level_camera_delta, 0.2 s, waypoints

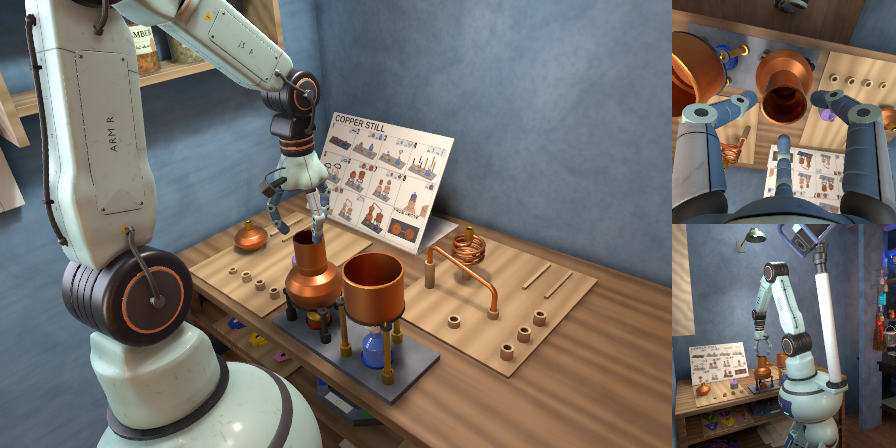R -89 448 795, 0 100 -1, -43 1 90, 68, tips 0 -42 147, 37 21 147, -36 21 146. Base. Camera 1472, -4 49 87, 100 8 0

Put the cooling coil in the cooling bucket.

R551487508501500501469t500517500i485492500m515492501 B500500500
